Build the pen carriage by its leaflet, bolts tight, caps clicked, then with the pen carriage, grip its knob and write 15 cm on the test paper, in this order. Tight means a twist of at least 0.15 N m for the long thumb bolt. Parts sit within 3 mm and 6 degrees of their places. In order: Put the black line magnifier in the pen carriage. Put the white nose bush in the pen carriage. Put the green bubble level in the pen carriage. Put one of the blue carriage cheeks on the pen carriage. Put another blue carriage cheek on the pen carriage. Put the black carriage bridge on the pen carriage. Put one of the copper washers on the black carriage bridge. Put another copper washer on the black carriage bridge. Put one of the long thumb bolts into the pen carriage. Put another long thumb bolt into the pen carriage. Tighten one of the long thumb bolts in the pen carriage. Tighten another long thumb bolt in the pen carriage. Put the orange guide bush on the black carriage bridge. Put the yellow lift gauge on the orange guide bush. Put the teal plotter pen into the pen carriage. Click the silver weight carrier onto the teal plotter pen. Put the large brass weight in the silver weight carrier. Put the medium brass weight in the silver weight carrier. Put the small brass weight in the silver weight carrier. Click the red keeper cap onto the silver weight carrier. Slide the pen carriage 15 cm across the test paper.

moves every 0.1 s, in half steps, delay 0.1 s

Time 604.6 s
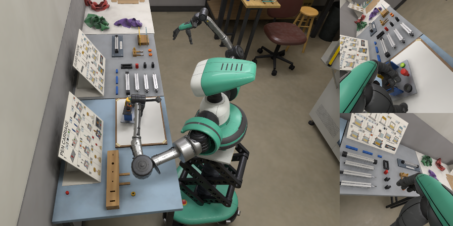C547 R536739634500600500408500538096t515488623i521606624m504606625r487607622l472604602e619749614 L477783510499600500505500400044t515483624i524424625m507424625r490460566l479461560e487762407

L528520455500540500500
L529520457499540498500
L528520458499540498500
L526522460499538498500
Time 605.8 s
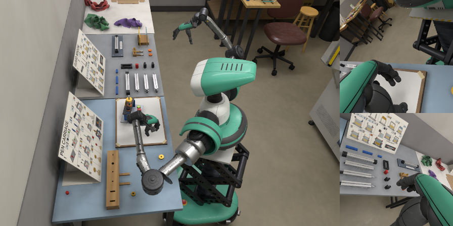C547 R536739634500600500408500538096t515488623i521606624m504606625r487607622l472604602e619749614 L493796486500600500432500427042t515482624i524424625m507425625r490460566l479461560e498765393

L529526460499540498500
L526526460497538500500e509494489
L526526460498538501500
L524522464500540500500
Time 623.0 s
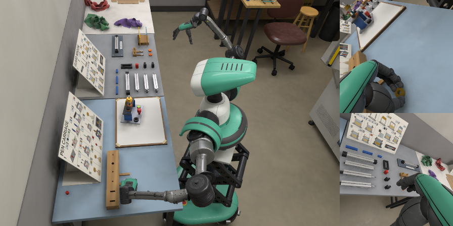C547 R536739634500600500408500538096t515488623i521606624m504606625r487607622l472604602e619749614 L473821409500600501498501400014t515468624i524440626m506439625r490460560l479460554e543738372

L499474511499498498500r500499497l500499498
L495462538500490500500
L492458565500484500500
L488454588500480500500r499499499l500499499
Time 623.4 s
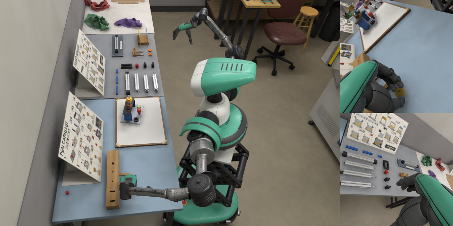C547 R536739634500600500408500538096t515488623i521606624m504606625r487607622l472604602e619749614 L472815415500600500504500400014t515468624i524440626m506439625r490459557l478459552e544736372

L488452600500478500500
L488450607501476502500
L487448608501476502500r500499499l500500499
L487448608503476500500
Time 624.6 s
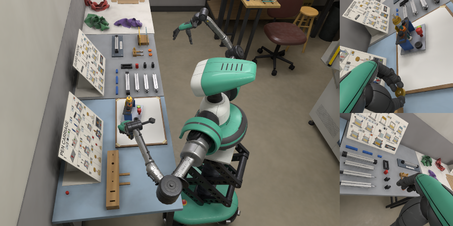C547 R536739634500600500408500538096t515488623i521606624m504606625r487607622l472604602e619749614 L464787480500600500550500414014t515468624i524440626m506439625r490457556l478458551e508759383

L486464614501476502500
L488466615500476500500
L488470615500476500500
L488472615498478501500
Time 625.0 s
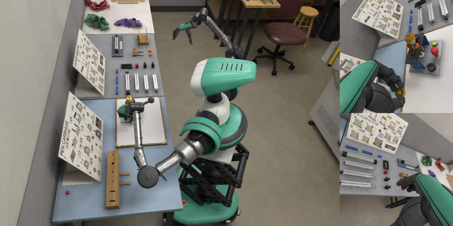C547 R536739634500600500408500538096t515488623i521606624m504606625r487607622l472604602e619749614 L460780503500600501564500423014t515468624i524440626m506439625r490457556l478458551e488770408

L488474615500478503500
L486474614500476503500
L487476611501476502500
L488480600500478500500
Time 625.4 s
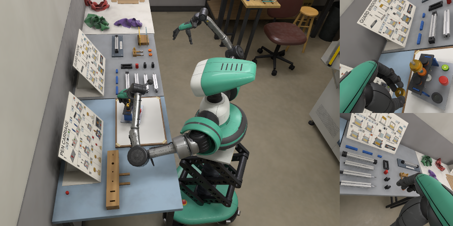C547 R536739634500600500408500538096t515488623i521606624m504606625r487607622l472604602e619749614 L458775523500600500575500433014t515468624i524440626m506439625r490457556l478458551e480769428

L490486584498480501500
L492494559498486501500e496476561
L494502539500492503500
L494504518
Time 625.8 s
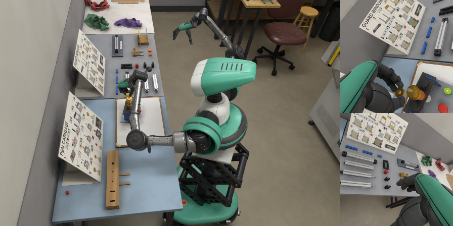C547 R536740634500600500408500538096t515488623i521606624m504606625r487607622l472604602e619749614 L456773539500600500582500443014t515468624i524440626m506439625r490457556l478458551e477763449

hold
hold
hold
hold
hold
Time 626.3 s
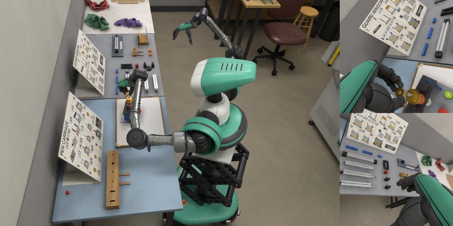C547 R536739634500600500408500538096t515488623i521606624m504606625r487607622l472604602e619749614 L455773540499600500583501444014t515468624i524440626m506439625r490457556l478458551e478763449

L503500500
L504502502
L504504502
L504506502
L506508500
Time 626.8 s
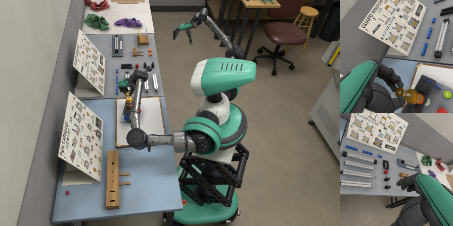C547 R536739634500600500408500538096t515488623i521606624m504606625r487607622l472604602e619749614 L456774540499600500582501443014t515468624i524440626m506439625r490457556l478458551e478764449

L506510500
L503510500
L501510502
L501508502
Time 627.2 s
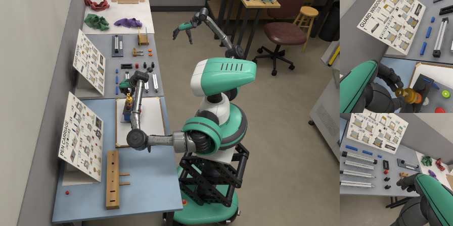C547 R536739634500600500408500538096t515488623i521606624m504606625r487607622l472604602e619749614 L457776540499600500583501444014t515468624i524440626m506439625r490457556l478458551e478765449

L500506500
L499504498
L499504498t503489497
L499504498
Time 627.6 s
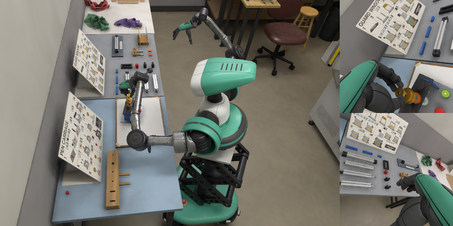C547 R536739634500600500408500538096t515488623i521606624m504606625r487607622l472604602e619749614 L457777541499600500583501444014t515468624i524440626m506439625r490457556l478458551e478765449

L502504499
L502504499
L502504499
L500504500
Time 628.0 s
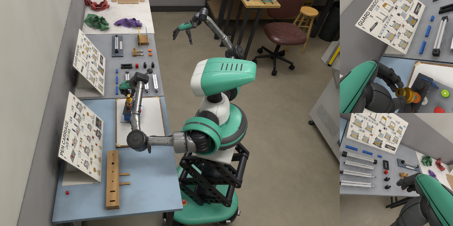C547 R536739634500600500408500538096t515488623i521606624m504606625r487607622l472604602e619749614 L457778541499600500583501444014t516469624i524439626m506440625r490457556l478458551e478766449

L500504500
hold
hold
hold
L500506500
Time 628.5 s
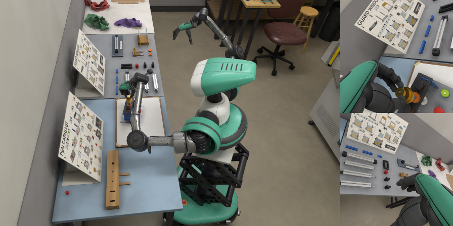C547 R536739634500600500408500538096t515488623i521606624m504606625r487607622l472604602e619749614 L457779541499600500583501444014t516469624i524439626m506440625r490457556l478458551e478766448

L500512500t500488497
L498516501
L498514501
hold
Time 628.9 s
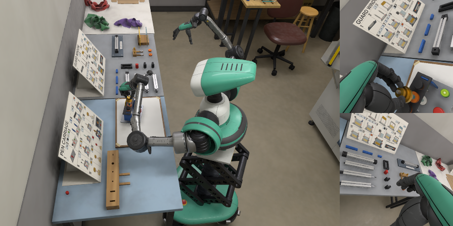C547 R536739634500600500408500538096t515488623i521606624m504606625r487607622l472604602e619749614 L456781541499600500583501444014t515468624i524440626m506440625r490457556l478458551e478767448

hold
hold
hold
Lt501494498i499503499m500502499
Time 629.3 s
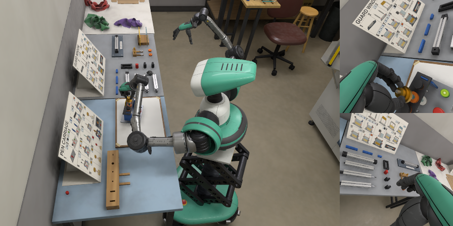C547 R536739634500600500408500538096t515488623i521606624m504606625r487607622l472604602e619749614 L456782541499600500583501444014t515468624i524440626m506439625r490457556l478458551e478768448

Lt500501500i500501500m500501500
Li500499500m500499500
Lt500501500i500498500m500498500
Lt500501500i500497500m500497500
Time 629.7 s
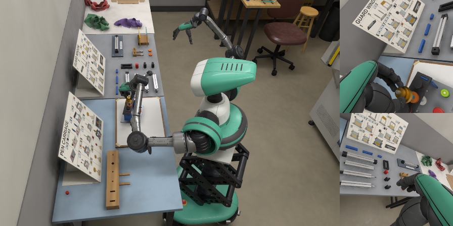C547 R536739634500600500408500538096t515488623i521606624m504606625r487607622l472604602e619749614 L456782541499600500583501444017t515471625i524438626m506439625r490457556l478458551e478768448

Lt500502500i500497500m500496500
Lt500506500i500492500m500491501r500500503l501501503
Lt500505500i499494500m500491501r500501504l500501503
Lt500503500r500502507l501502506
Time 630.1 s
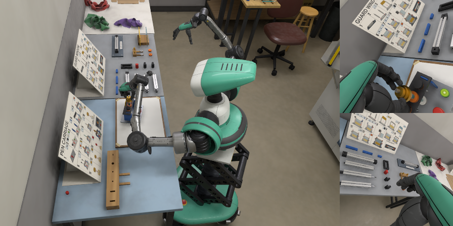C547 R536739634500600500408500538096t515488623i521606624m504606625r487607622l472604602e619749614 L456782541499600500583501444029t515475625i524431626m506430625r490458558l478459553e478768448

Lm500499500
L500490500m500502500r500500504l500500503
L500474500r500500502l500500502
L500462500r500500502
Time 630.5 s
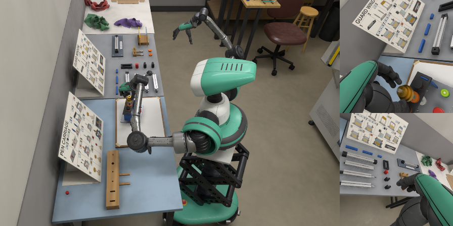C547 R536739634500600500408500538096t515488623i521606624m504606625r487607622l472604602e619749614 L456780541499600500583501444031t515476625i524430626m506430625r490459564l478460558e478767449

L500462500
L500470500r500500502l501500501
hold
hold
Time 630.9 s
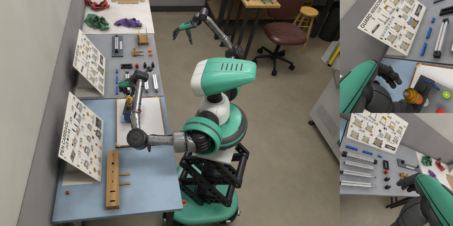C547 R536739634500600500408500538096t515488623i521606624m504606625r487607622l472604602e619749614 L456774541499600500583501444031t515476625i524430626m506431625r490459566l479461559e478764450

L502500499
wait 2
Lt500504501i500495501m500504498
Lt500515502i498483502m499517486
Lt500527501i496472500m499523469
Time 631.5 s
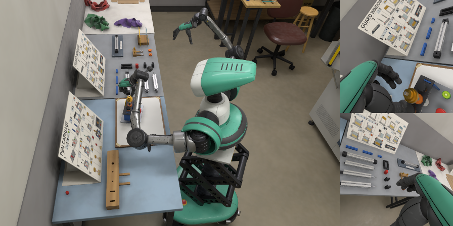C547 R536739634500600500408500538096t515488623i521606624m504606625r487607622l472604602e619749614 L456774541499600500583501443036t515481626i523423627m506437621r490459566l479461559e478764450

Lt500530498i493472497m500519459
Lt501521496i494481496m501508466
Li496492497m501503484
Lt500504499m500501494
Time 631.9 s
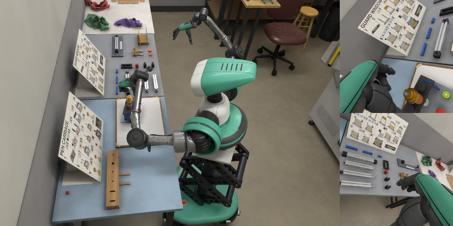C547 R536739634500600500408500538096t515488623i521606624m504606625r487607622l472604602e619749614 L456774541499600500583501444069t515510624i516396624m506456579r490459566l479461559e478764450

Lm500500497
hold
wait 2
L500496484t500497501i499503500
L500494466t500493501i499504500
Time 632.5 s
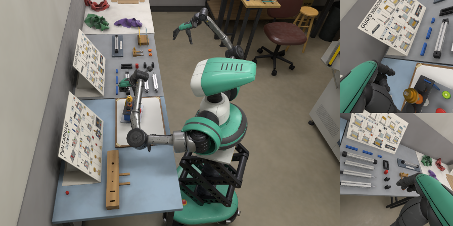C547 R536739634500600500408500538096t515488623i521606624m504606625r487607622l472604602e619749614 L456774541499600500583501444070t515512623i516398625m506456575r490459566l479461559e478764450

L499490440t500489501i500503500
L501488421t500488500i500502499e500502429
L500486401t500488500i500504498e505502410
L498490389t500489500e512504400
